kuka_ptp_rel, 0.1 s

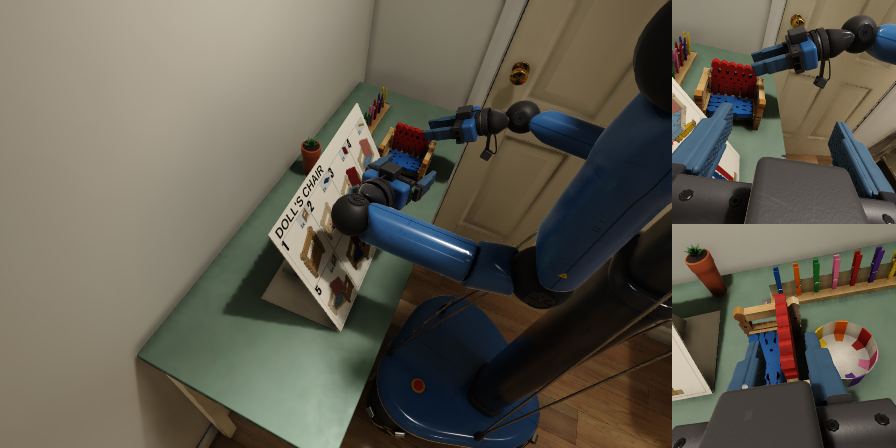R joints 0 -32 118 24 -29 -28, 422 -174 147, 84 19 -50, 22 -98 0, 40. L joints 15 -10 104 78 -105 -82, 364 74 216, 0 -98 -22, -99 -3 12, 94. Torso joints 839. Base. Camera 151 667 784, 34 -52 -79, -79 -61 6

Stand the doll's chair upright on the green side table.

R: PTP_REL {A1 0.45, A2 -1.07, A3 3.18, A4 -0.64, A5 -2.11, A6 0.76}
